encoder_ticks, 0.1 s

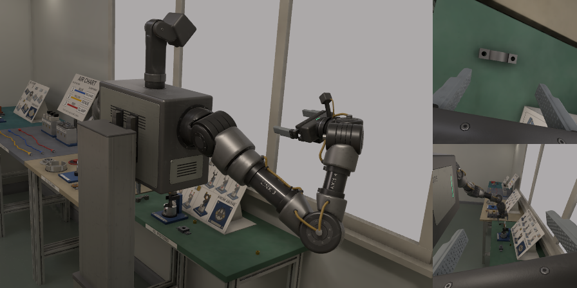R joints 17 56 43 130 -69 56 -108, 323 -314 619, 10 99 -7, 94 -7 33, 110. L joints 15 58 -23 77 -56 -45 -13, 452 635 85, 22 33 -92, 97 5 25, 90. Torso joints 934. Base. Camera -778 -1217 920, 64 72 -26, 75 -65 6
2245,2680,2540,3528,1260,2687,818,110,2215,2708,1783,2925,1415,1532,1902,90,934,0,0,2048

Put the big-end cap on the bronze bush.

2245,2679,2540,3527,1260,2688,818,110,2339,2644,1740,2760,1318,1474,1861,90,934,0,0,2048
